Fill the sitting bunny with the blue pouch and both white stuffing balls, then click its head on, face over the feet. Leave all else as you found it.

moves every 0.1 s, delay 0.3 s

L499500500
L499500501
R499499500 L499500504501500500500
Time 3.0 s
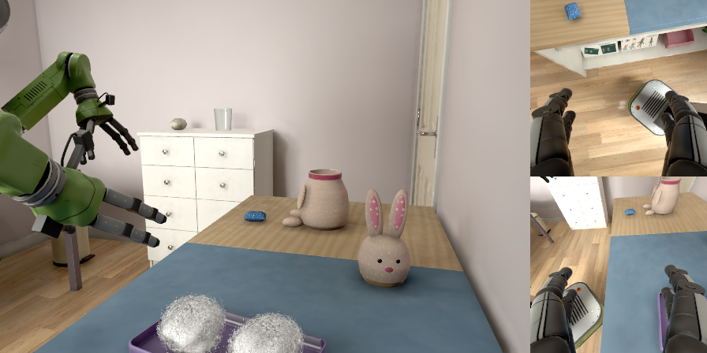C511 R439547394519558580596505474126t518426647i518574647m482574647r482426647e376502401 L392535513538591485455504411126t518574647i518426647m482426647r482574647e317522486

L499502509504500500500
L499503515507499501500
L498504522509499501500
L496505528511499502500
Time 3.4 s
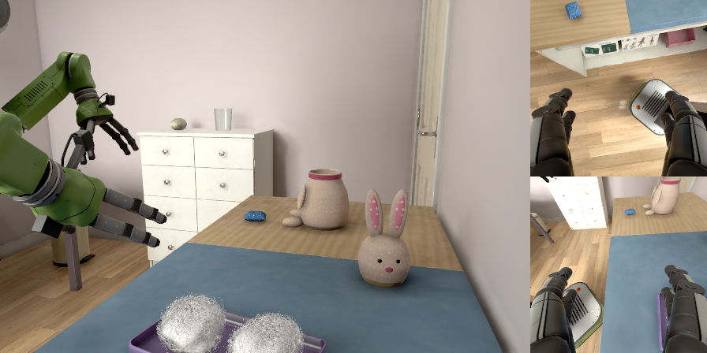C511 R439547393519558580596505474126t518426647i518574647m482574647r482426647e376502401 L391535514538592486455505411126t518574647i518426647m482426647r482574647e317521486

L495505534514500503500e503499500
L493504540516500504500e503498500
Re500500500 L490503545519499505500e502497500
Re500502500 L487501550521499506500e502499500
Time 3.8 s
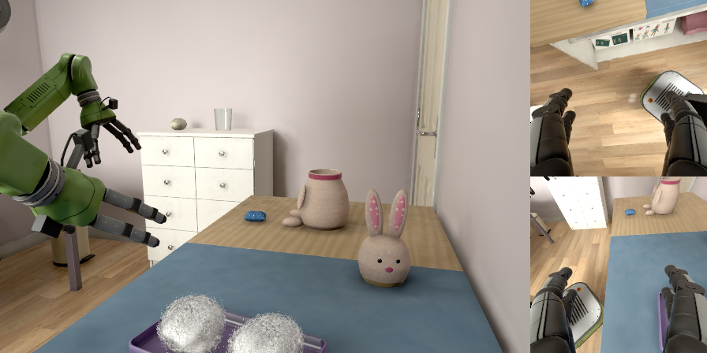C511 R439547393519558580596505474126t518426647i518574647m482574647r482426647e376502401 L390537524536593500455517412126t518574647i518426647m482426647r482574647e318522486

L484497555523500508500
L481493559525500510500
L478489560527500512500
L474483562528501514500
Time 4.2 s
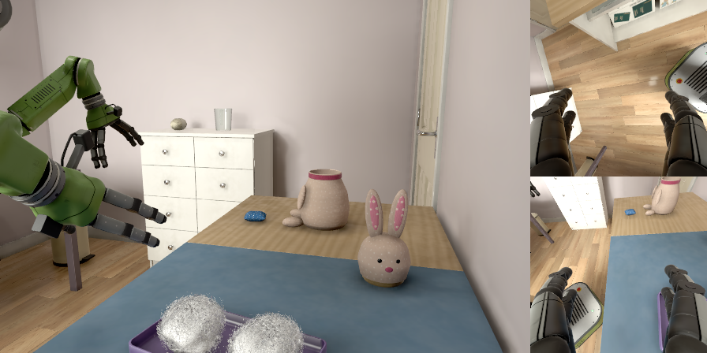C511 R439547393519558580596505474126t518426647i518574647m482574647r482426647e376502401 L386538545528593526453536420126t518574647i518426647m482426647r482574647e319521486

L471476562529501517500
L469470561530501520500
L468465557530502522500
L468458553530502525500
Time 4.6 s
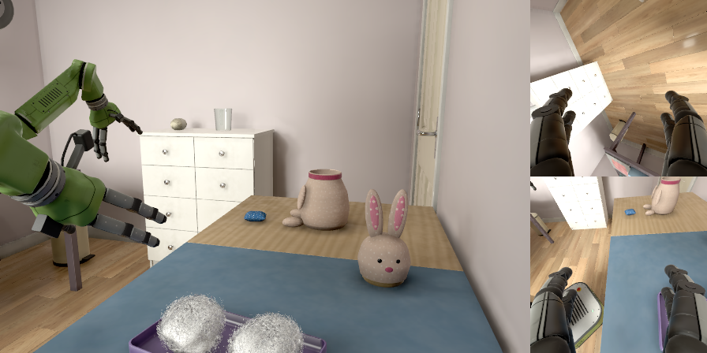C511 R439547394519558580596505474126t518426647i518574647m482574647r482426647e376502401 L375532573512580559443554438126t518574647i518426647m482426647r482574647e323523488

L470452549530502528500
L473448543529503531500
L477445537528503534500
L483444531527504536500
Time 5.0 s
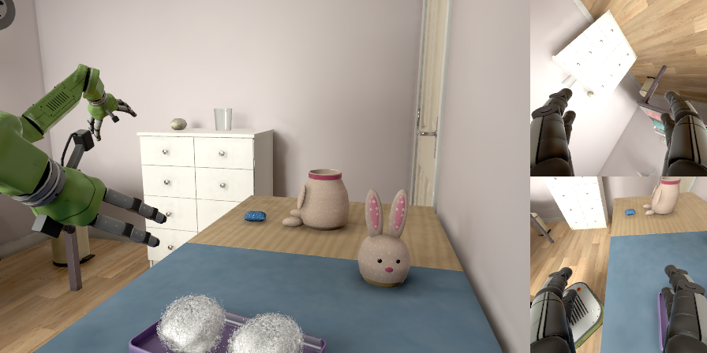C511 R439547394519558580596505474126t518426647i518574647m482574647r482426647e376502401 L361515598492549587423552464126t518574647i518426647m482426647r482574647e326524491

L490446525525504538500
L497449520524504540500
L505454515523504541500
L512461511521504542500
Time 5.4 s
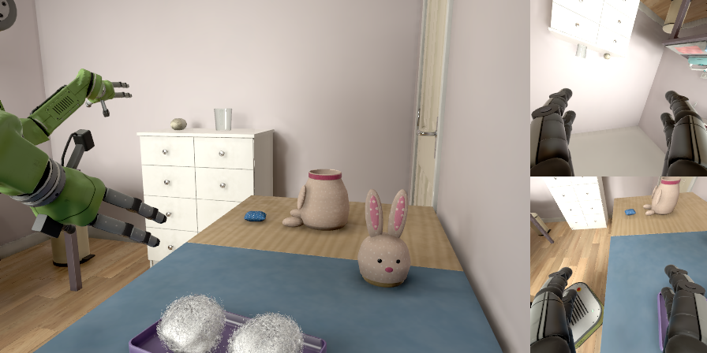C511 R439547394519558580596505474126t518426647i518574647m482574647r482426647e376502401 L353491613484506599403516483126t518574647i518426647m482426647r482574647e328525494

L519471508518505544500
L524481507516505545500
L527492505515506545500
L528502504513507545500
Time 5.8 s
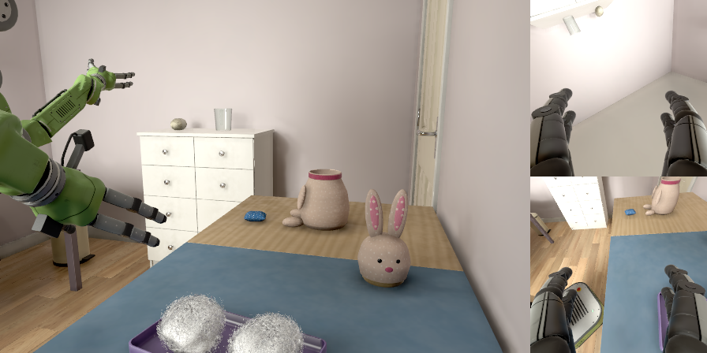C511 R439547394519558580596505474126t518426647i518574647m482574647r482426647e376502401 L356472620498469595409461486126t518574647i518426647m482426647r482574647e330525497

L527510502512507544500
L528515501511508547500e500471503
L526518502510508547500
L521520505509508547500
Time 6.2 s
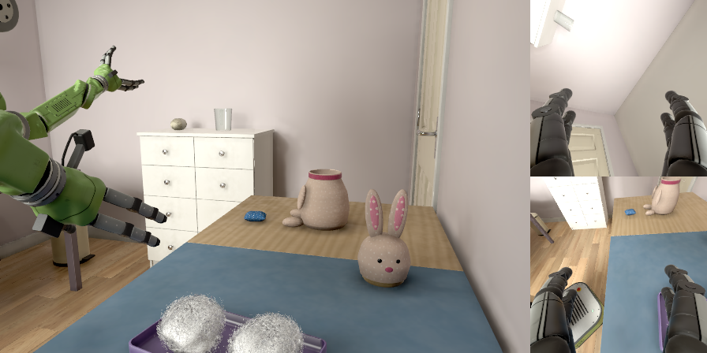C511 R439547394519558580596505474126t518426647i518574647m482574647r482426647e376502401 L368469623529460587448417479126t518574647i518426647m482426647r482574647e330517497

R500499501 L514518506509508544500
L506518505508507541500
L498519504507506540500
L490521503505506539500
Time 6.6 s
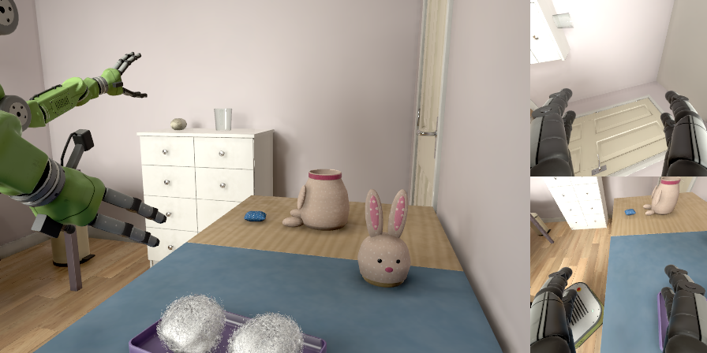C511 R439547394519558580596505474126t518426647i518574647m482574647r482426647e376502401 L379477623560478577508406467126t518574647i518426647m482426647r482574647e330508500

L482523503502505537500
L476523503501504535500
L472523502500504533500
L469520501498504530500
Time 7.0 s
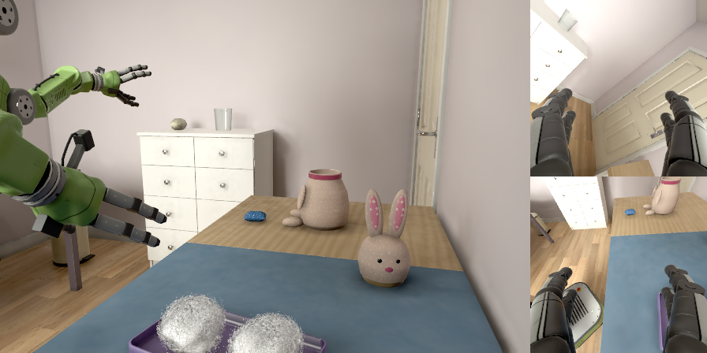C511 R439547394519558580596505474126t518426647i518574647m482574647r482426647e376502401 L378487625570510570554429456126t518574647i518426647m482426647r482574647e330503507

L466518499497503528500
L465515498497502526500
L466513496497501523500
L468510495496501520500
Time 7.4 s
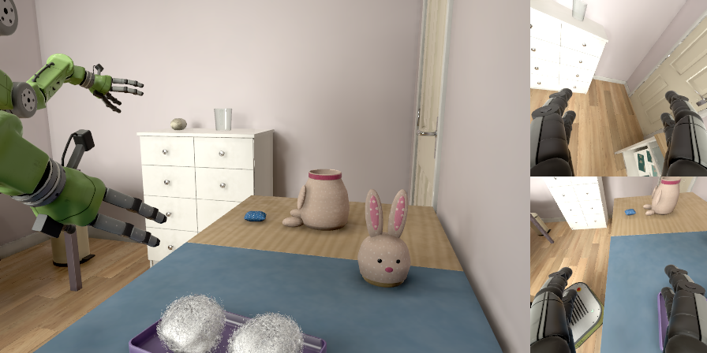C511 R439547394519558580596505474126t518426647i518574647m482574647r482426647e376502401 L365498626562542566578461452126t518574647i518426647m482426647r482574647e329499512

L470508495496501518500
L473505495496501515500
L477505495496501512500
L481503496497500510500
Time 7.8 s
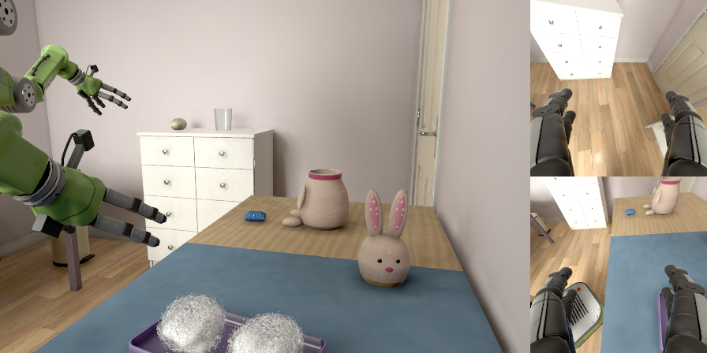C511 R439547394519558580596505474126t518426647i518574647m482574647r482426647e376502401 L350504624546563563586486451126t518574647i518426647m482426647r482574647e328495514

L487502497498500507500
L492500498499500504500
L496499499499500502500
hold
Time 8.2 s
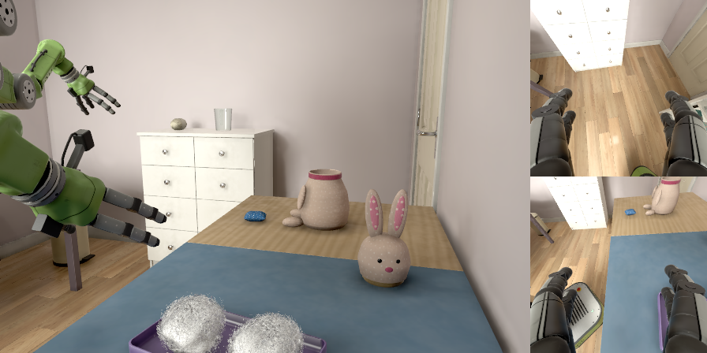C511 R439547394519558580596505474126t518426647i518574647m482574647r482426647e376502401 L341506622535573559587498451126t518574647i518426647m482426647r482574647e327493516

L500500499
L500500499
hold
hold
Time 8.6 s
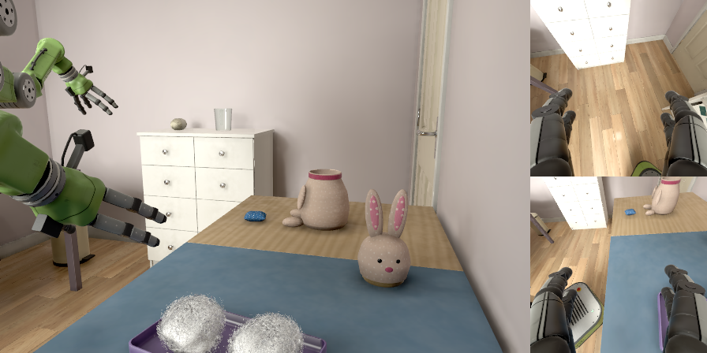C511 R439547394519558580596505474126t518426647i518574647m482574647r482426647e376502401 L339506622533574558587500451126t518574647i518426647m482426647r482574647e327492517

hold
L499499499
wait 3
B500500497
B501500489
L500499499 B501500479
B502499469
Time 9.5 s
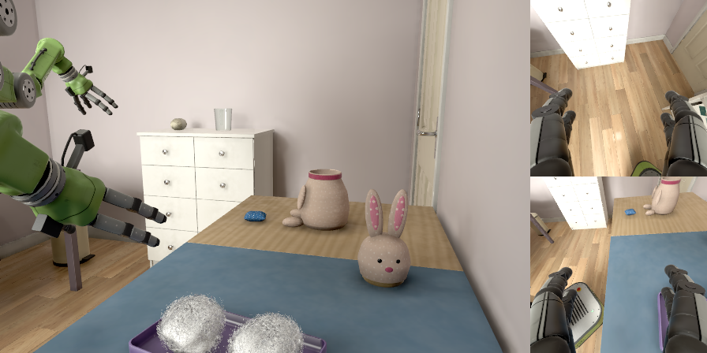C511 R439547394519558580596505474126t518426647i518574647m482574647r482426647e376502401 L339506622533574558587500451126t518574647i518426647m482426647r482574647e327492516

B503499460
B503499452
B503499444
B504499437
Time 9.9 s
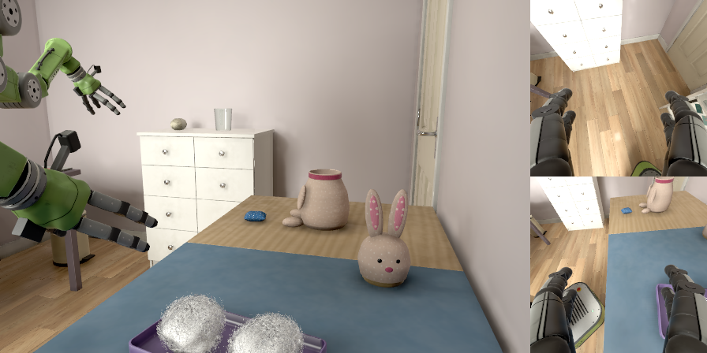C511 R436547388523558578595505468126t518426647i518574647m482574647r482426647e374502398 L350506621536574556584500446126t518574647i518426647m482426647r482574647e331492517

B505499431
B505498426
B505498422
B505498420
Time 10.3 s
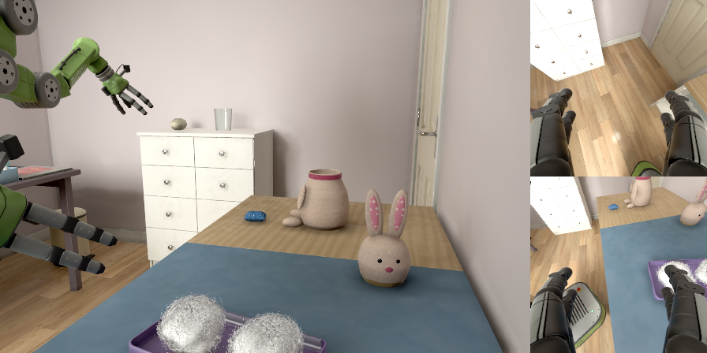C511 R428547372536558573588505453126t518426647i518574647m482574647r482426647e368502392 L381506616545574549574500433126t518574647i518426647m482426647r482574647e345492516

B505498419
B505498419
B505498420
B505499422
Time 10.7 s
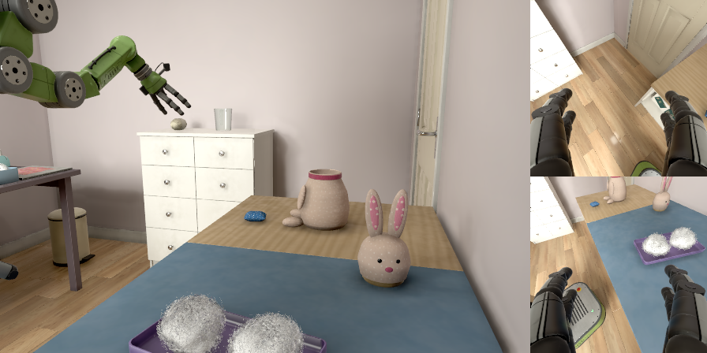C511 R412547352552558563575505434126t518426647i518574647m482574647r482426647e358502385 L422506600555574538557500418126t518574647i518426647m482426647r482574647e364492511

B505499426
B504499432
B504498438
B504499444
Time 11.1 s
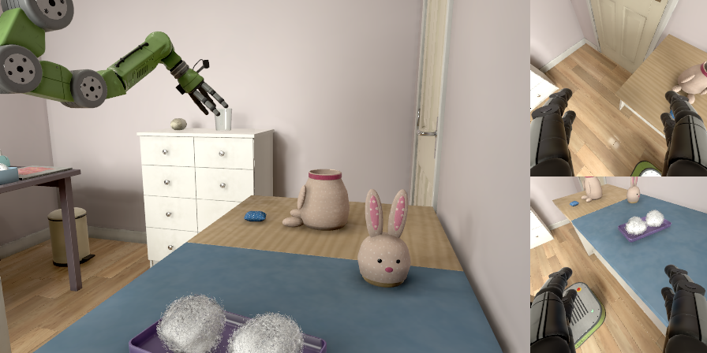C511 R390547335565558549557505418126t518426647i518574647m482574647r482426647e346502381 L460506574562574524535500406126t518574647i518426647m482426647r482574647e382492502

B503499452
B502499461
B502499470
B502500479
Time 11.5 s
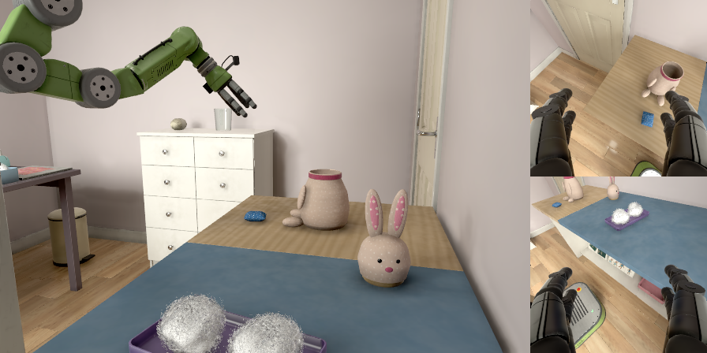C511 R371547327574558536541505409126t518426647i518574647m482574647r482426647e336502380 L485506548566574511517500401126t518574647i518426647m482426647r482574647e395492491

B501500490
hold
hold
hold
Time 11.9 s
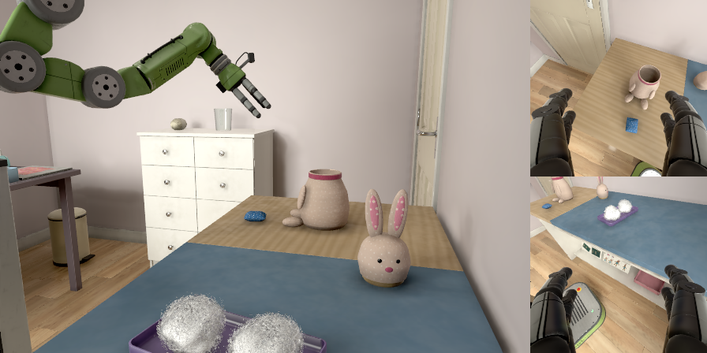C511 R360547323577558529532505405126t518426647i518574647m482574647r482426647e331502380 L495506533567574505507500400126t518574647i518426647m482426647r482574647e400492485

hold
hold
hold
L499500500
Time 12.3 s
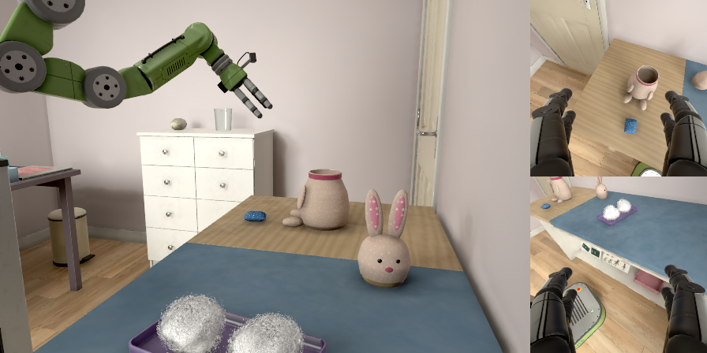C511 R360547323577558528531505405126t518426647i518574647m482574647r482426647e331502380 L495506532567574505507500400126t518574647i518426647m482426647r482574647e400492485

R499505500e500505500 L499505500e500505500
R499514500e500514500 L499513500e500514500
R500521500e500521500 L500521500e500521500
R500525500e500525500 L500525500e500523500
R500527500e500526500 L500526500e499524499
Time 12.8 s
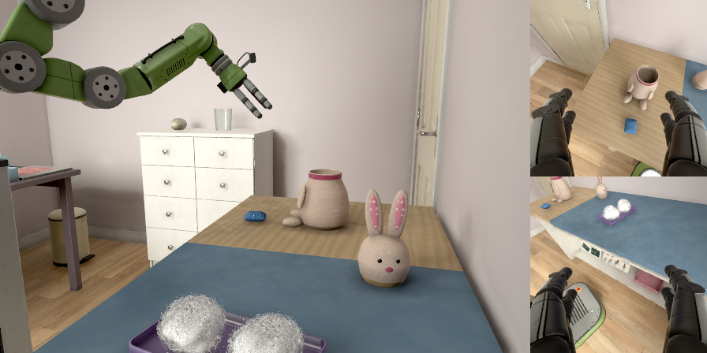C511 R360548323577558528531505405126t518426647i518574647m482574647r482426647e331503380 L495507532567574505507500400126t518574647i518426647m482426647r482574647e400493485

R499525500e500524500 L499524500e499524500
R499520500e500521500 L499520500e500522500
R499513500e500516501 L499513500e501518501
L499505500
